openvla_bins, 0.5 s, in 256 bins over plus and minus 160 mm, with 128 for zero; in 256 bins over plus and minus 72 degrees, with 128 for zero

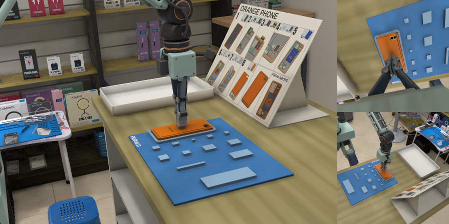R 33 18 1112, 7 93 36, 33 32 -89, 0. Camera 467, -7 -93 -36

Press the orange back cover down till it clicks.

129 138 133 128 128 128 0
